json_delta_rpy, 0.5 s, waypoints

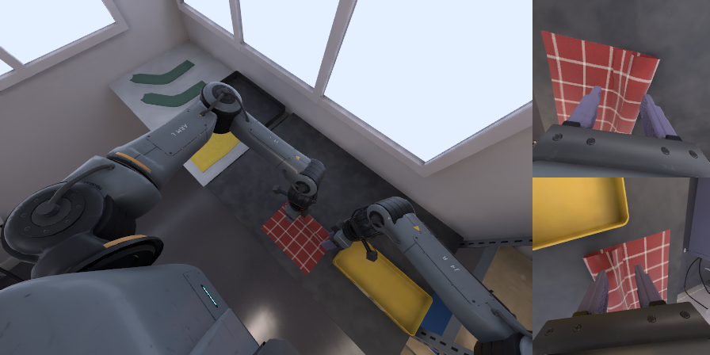R 402 -86 66, -32 8 -94, -95 -1 32, 42. L 391 71 59, 0 -8 -100, 100 3 -1, 62. Base. Camera 200 42 797, 27 28 -92, 72 -69 0

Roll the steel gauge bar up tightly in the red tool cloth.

{"right": {"position": {"x": 32.8, "y": 6.1, "z": 1.1}, "rotation": {"roll": 4.2, "pitch": 16.8, "yaw": -1.1}}, "left": {"position": {"x": 25.0, "y": -30.3, "z": -7.1}, "rotation": {"roll": -5.1, "pitch": 0.0, "yaw": 0.0}}}
